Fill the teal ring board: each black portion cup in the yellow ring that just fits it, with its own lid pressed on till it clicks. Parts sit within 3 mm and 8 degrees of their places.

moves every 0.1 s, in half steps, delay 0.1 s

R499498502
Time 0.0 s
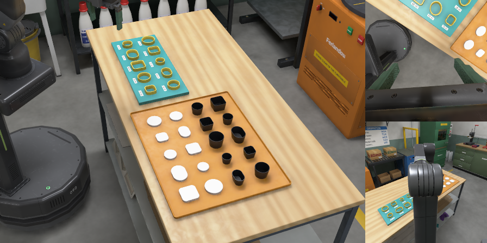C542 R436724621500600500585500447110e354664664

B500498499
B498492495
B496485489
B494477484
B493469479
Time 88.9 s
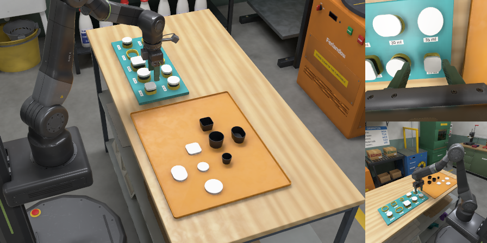C542 R479783620499600500534501406063e419668577

R544500399
R544498399
R544498399
R544500399
R545500400
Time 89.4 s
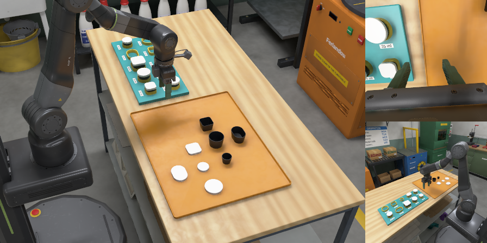C542 R489784596499600500534501406063e422667569

R545498400
R544498402
R542500400
R542500400
R545502400
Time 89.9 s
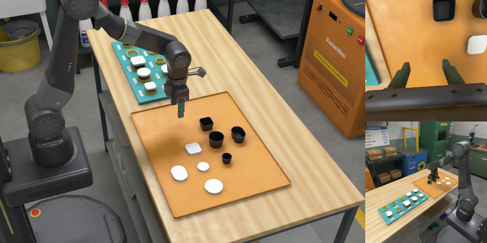C542 R501784569499600500534501406063e429667560

R544512402
R540526406
R533546424
R523560446
R511554470
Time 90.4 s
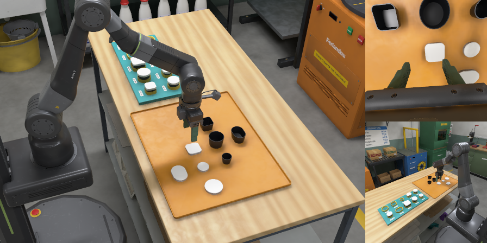C542 R511789544499600500534501406063e440672552

R503536490
R498518499
hold
hold
hold
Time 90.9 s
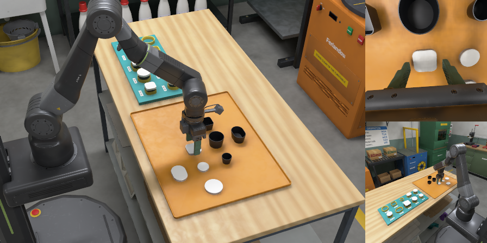C542 R513798540500600500534500406063e447676551

hold
hold
R496498505
hold
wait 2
R500508500
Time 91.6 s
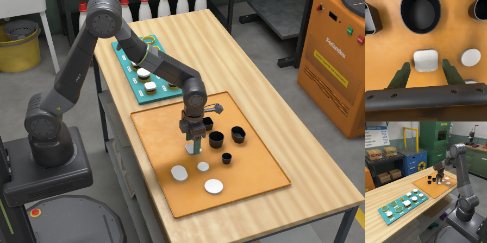C542 R513798541500600500534500406063e447676551

R502516501501500498500
R502518501
R500512500500500500460
R500506500500500500460
R499502502500500500460
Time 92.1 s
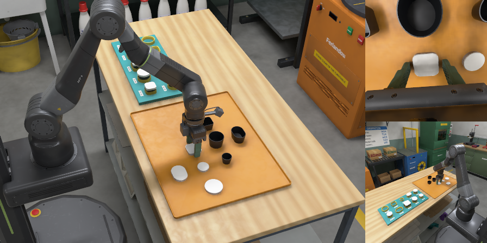C542 R514802541500600500534500406063e449677551

hold
R497498500500500500460
R498498499500500500490
R498498499500502500490
R497498500500500500490
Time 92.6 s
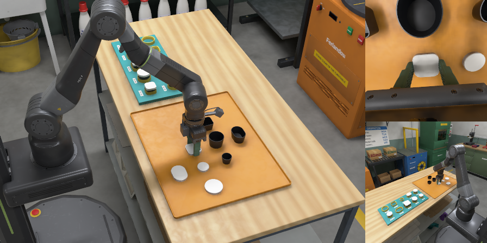C542 R514802541500600500534500406048e449677551

hold
hold
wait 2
R500488500
R499474502
R499450507
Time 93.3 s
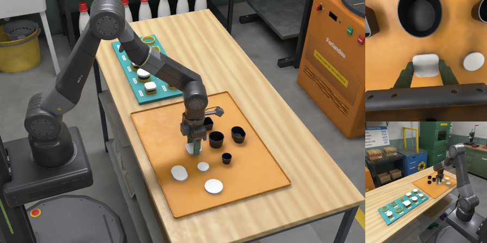C542 R514801541500600500534500406048e449677551

R505434517
R514432540
R523442563
R532464581
R535486587
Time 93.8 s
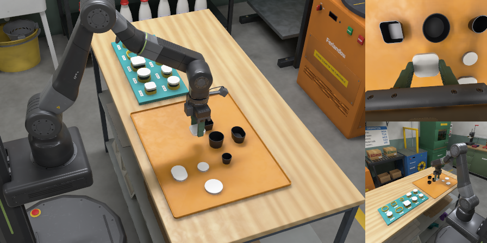C542 R519785553500600500534500406048e443674556

R531500585
R527504574
R518508551
R508510528501500498500
R502506510
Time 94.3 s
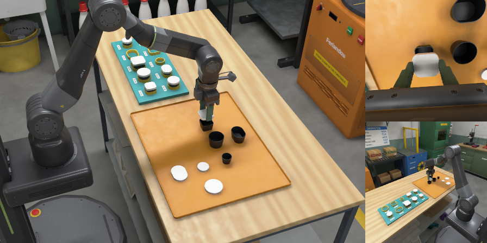C542 R525786569499600500534500406048e447678563

hold
hold
R498512499
R500524500
R501530498
R500528500
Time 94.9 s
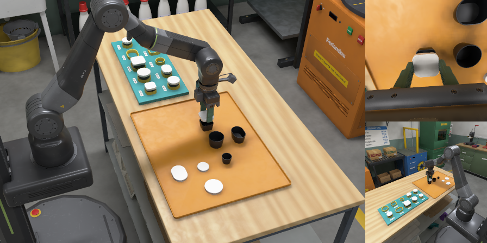C542 R526789570500600500534500406048e449679564

R498522499
R497516500
R498514499
R497514500
R500514500
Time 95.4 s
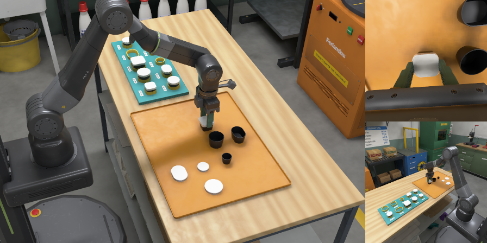C542 R526796570500600500534500406048e452681565

R499518502
hold
R498518499
hold
hold
R498504499
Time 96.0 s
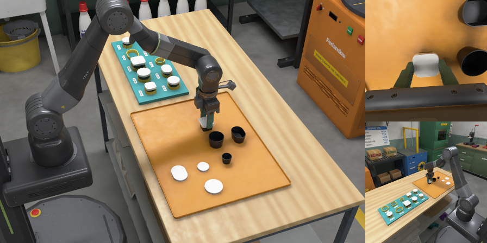C542 R526796570500600500534500406048e453682565

R497486500
R496458505
R491432514
R477426541
R466434567
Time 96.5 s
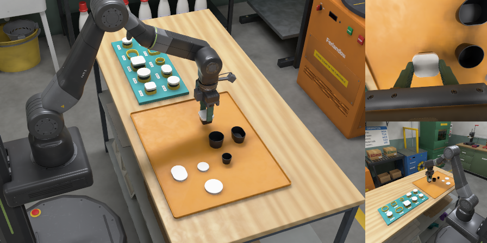C542 R525787572500600500534500406048e448679564

R458456590
R453476599
R451492602500500500500
R452496600
R452498600
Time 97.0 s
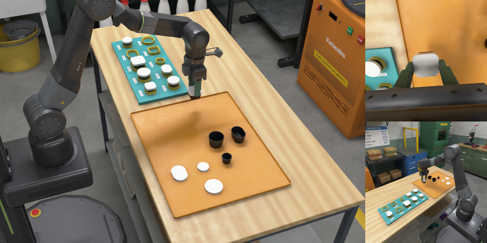C542 R514779597500600500534499406048e438674572

R451498602
R451500602
R451500602
R452500600
R452498600
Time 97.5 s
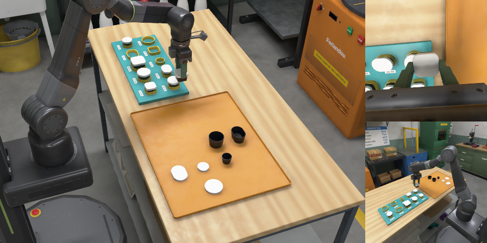C542 R500779628501600500534499406048e431675585

R452498600
R452498600
R452500600
R452498600
R452498600
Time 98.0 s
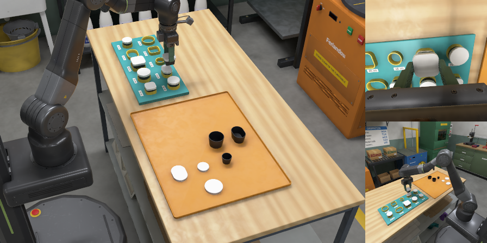C542 R489779652500600500534499406048e427679596

R452498600
R452500600
R452502597
R454510591
R460516584
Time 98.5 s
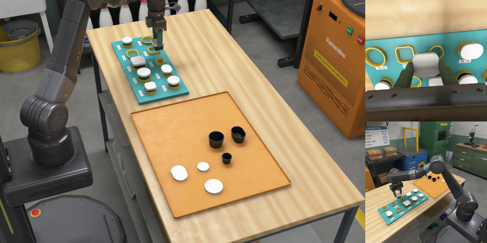C542 R477779680500600500534499406048e423687610

R473522555
R487522525
R495512506
hold
hold
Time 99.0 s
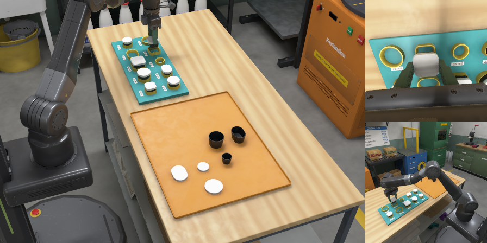C542 R472784690500600500534500406048e422694619

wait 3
R501498496
hold
R499498494
hold
hold
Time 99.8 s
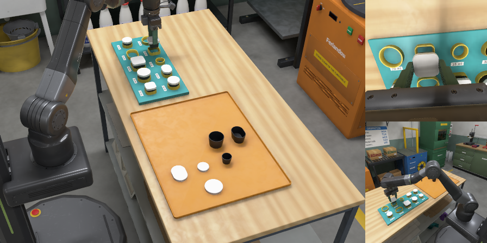C542 R473784690500600500534500406048e422694619

hold
R502510501
R503522503
R503528503
R500526500
R498522499
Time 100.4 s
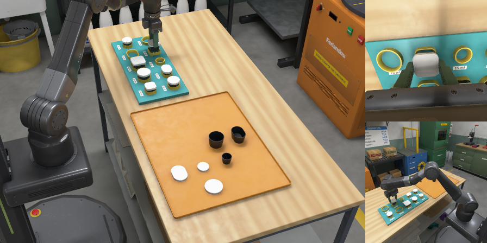C542 R473789691500600500534500406048e423696620

R498518499
R498512499
R498508499500500500513
R500504497
hold
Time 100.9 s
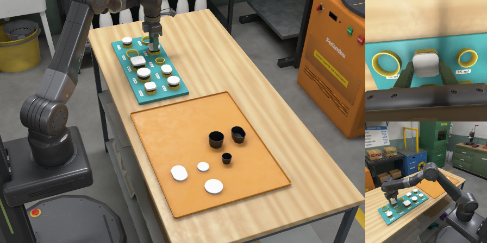C542 R473793691500600500534500406048e423698621

hold
hold
hold
hold
hold
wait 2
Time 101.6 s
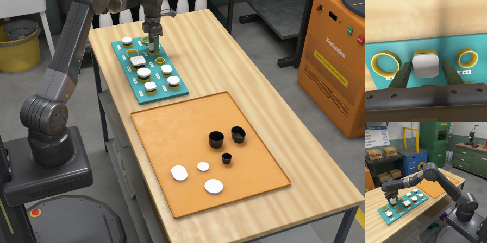C542 R473794691500600500534500406061e423698622

hold
R498484499
R499468494500500500492
R507454469
R515450440
R524458414
R528476399
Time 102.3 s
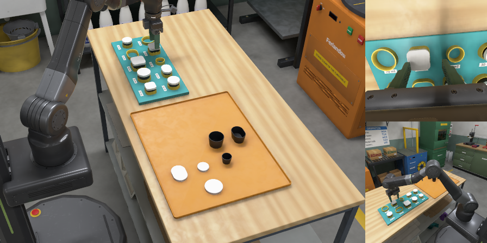C542 R475784683500600500534500406058e423689613

R530490393
R530496393
R529498392
R529498392
R529498392
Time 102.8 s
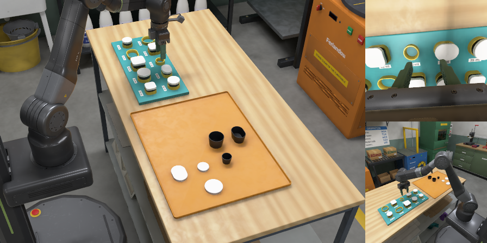C542 R482783657500600500534500406053e424680600

R532498392
R532498392
R529498392
R529498392
R529498392
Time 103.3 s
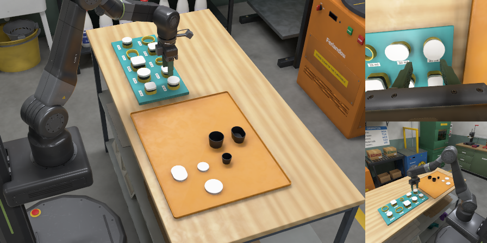C542 R490783629500600500534500406053e426673585

R530498393
R530498393
R529498392
R529498392
R530500393
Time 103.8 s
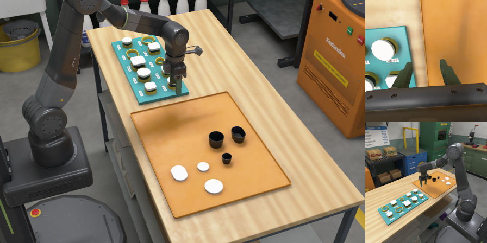C542 R498782600500600500534500406053e428670572

R530498393
R529498395
R528498393
R529500395
R530498393
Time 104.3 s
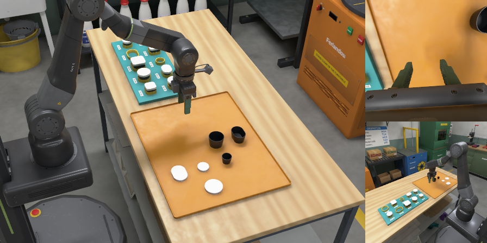C542 R506782572500600500534500406053e432669562

R530498393
R529498395
R529502395
R529504395
R528514396
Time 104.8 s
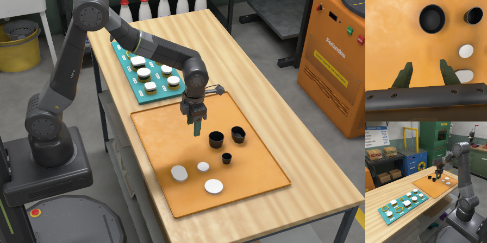C542 R514783543500600500534500406053e439671551

R527528403
R522550422
R514564445
R506556471
R500538490
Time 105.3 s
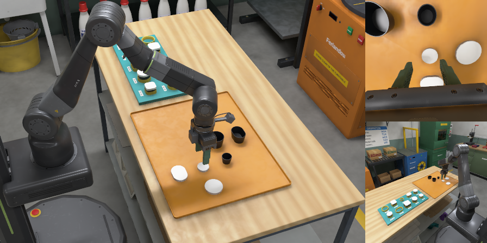C542 R521793520500600500534500406053e450678541

R497518500
hold
hold
hold
hold
hold
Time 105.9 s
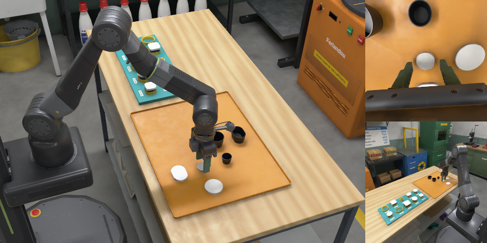C542 R521798519500600500534500406053e453680541

R497498503
R496498505
hold
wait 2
R500508500
R503518500
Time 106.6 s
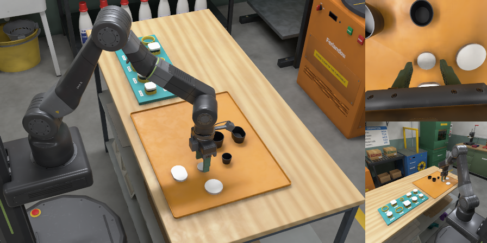C542 R521798520500600500534500406053e453680541

R503518500
R500510500500500500460
R497504500500500500460
R499502502500500500460
R499500502
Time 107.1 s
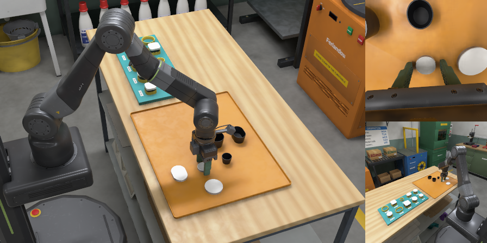C542 R522802519500600500534500406045e455682541

R499498502501500498462
R496498502
R497498500500500500500
hold
hold
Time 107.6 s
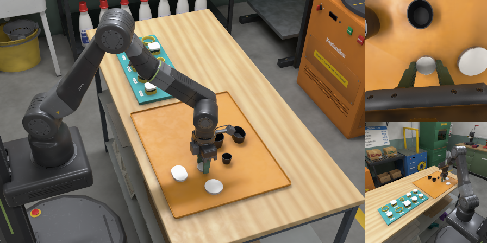C542 R522802519500600500534500406038e455682541

hold
R497488500
R499472502
R505448504
R514434509
R539436516
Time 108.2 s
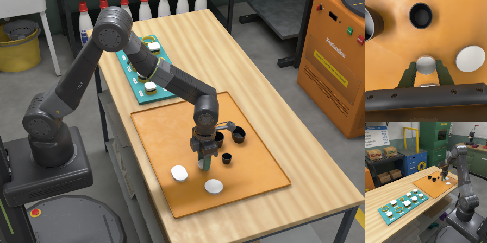C542 R522797520500600500534500406038e453680541

R562450525
R574476529
R571494530
R549506522
R525508513
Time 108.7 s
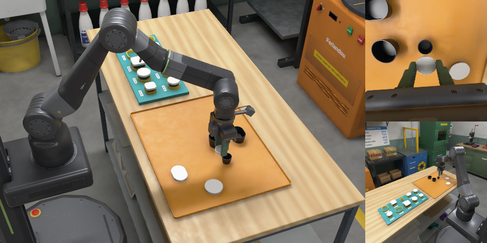C542 R538787525499600500534500406038e458684544

R509504505
hold
hold
hold
R497512500
R497524500
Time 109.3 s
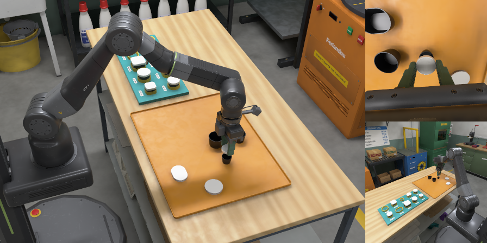C542 R542788527500600500534500406038e461686544

R498530499
R500526500
R497522500
R496516502
R499512502
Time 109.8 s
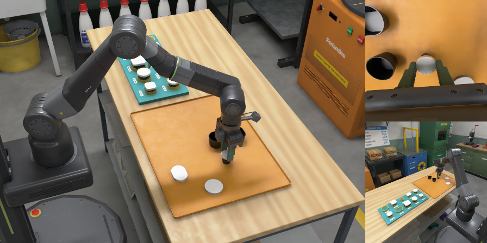C542 R542795527500600500534500406038e464689544

R499512502
R499514502
R497518500
R497518500
hold
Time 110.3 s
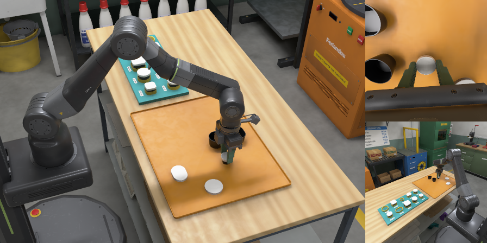C542 R542797527500600500534500406038e465690544

hold
R497504500
R497488503
R495458506
R490430515
R477424541
